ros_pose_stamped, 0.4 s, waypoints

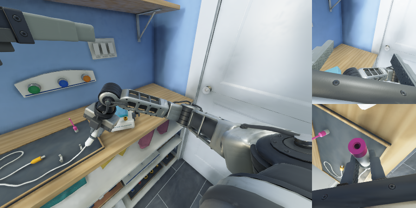R 502 -29 83, 33 38 -86, -67 -55 -50, 20. L 370 -48 429, 48 -87 -7, -87 -47 -12, 110. Camera 112 -52 418, 68 -49 -55, -59 -81 0
right_pose: {position: {x: 0.5016, y: -0.0291, z: 0.0830}, orientation: {x: -0.876, y: 0.403, z: -0.072, w: 0.253}}
right_gripper: {position: 0.0203}
left_pose: {position: {x: 0.3695, y: -0.0480, z: 0.4294}, orientation: {x: 0.606, y: -0.410, z: 0.607, w: 0.310}}
left_gripper: {position: 0.1100}

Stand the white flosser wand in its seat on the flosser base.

right_pose: {position: {x: 0.4984, y: -0.0853, z: 0.1065}, orientation: {x: -0.921, y: 0.248, z: -0.247, w: 0.170}}
right_gripper: {position: 0.0083}
left_pose: {position: {x: 0.3694, y: -0.0479, z: 0.4295}, orientation: {x: 0.605, y: -0.411, z: 0.607, w: 0.310}}
